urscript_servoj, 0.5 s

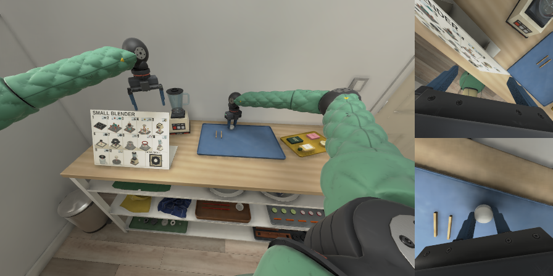R joints 94 61 -108 82 -86 75 -159, 843 -569 34, 0 0 -100, -1 -100 0, 38. L joints 95 20 -79 90 -86 103 -109, 799 -57 320, 0 0 -100, 0 -100 0, 110. Torso joints 702. Base. Camera 145 -43 594, 71 -33 -62, -42 -91 0
servoj([1.6331, 1.0620, -1.8909, 1.4299, -1.5082, 1.3013, -2.7716]) # right
rq_move(167) # right
servoj([1.6553, 0.3519, -1.3744, 1.5683, -1.4981, 1.7918, -1.9097]) # left
rq_move(0) # left
set_torso([0.702])
set_base([0.000, 0.000, 0.0000])

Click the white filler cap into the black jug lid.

servoj([1.7692, 1.0489, -1.8558, 1.4519, -1.4659, 1.4604, -2.7432]) # right
rq_move(178) # right
servoj([1.6562, 0.3521, -1.3738, 1.5672, -1.4973, 1.7925, -1.9107]) # left
set_torso([0.701])
set_base([0.000, 0.000, 0.0002])
